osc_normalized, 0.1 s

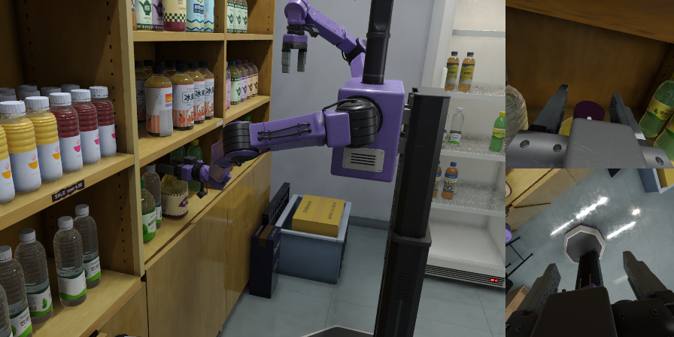R 347 -274 1262, 0 0 -100, -34 -94 0, 94. L 710 31 927, 98 -19 -1, -19 -98 0, 62. Base. Camera 7 1291 1383, 28 -91 -31, -95 -31 4

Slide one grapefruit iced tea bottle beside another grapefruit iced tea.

[0.000, 0.000, 0.000, 0.000, 0.000, 0.000, -1.00, -0.060, 0.011, 0.006, 0.000, 0.000, 0.000, -0.39, 0.000, 0.000, 0.000]
